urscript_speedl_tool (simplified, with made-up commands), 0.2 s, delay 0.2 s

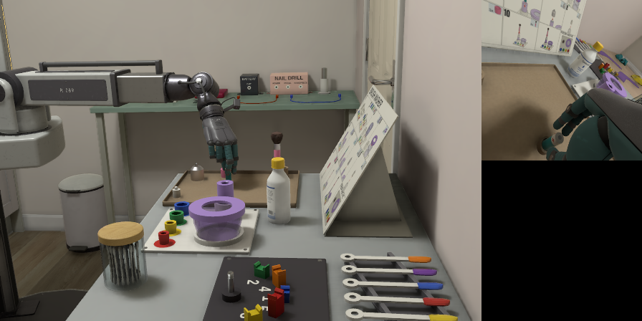R -50 411 1372, 0 100 0, 37 0 -93, 25, tips 15 28 122, 24 68 123, 6 68 123, -9 32 78, -18 32 71. Base. Camera 466, -1 28 96, 100 4 0

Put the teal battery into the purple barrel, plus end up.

speedl(in_tool([0.000, 0.000, 0.000, 0.00, 0.00, 0.00]), a=5)
rq_move(218)
set_thumb([0.000, 0.010, 0.000])
set_index([0.000, -0.006, 0.000])
set_middle([0.000, -0.011, 0.000])
set_ring([0.000, 0.000, 0.000])
set_little([0.000, 0.000, 0.000])
set_base([0.000, 0.000, 0.00])
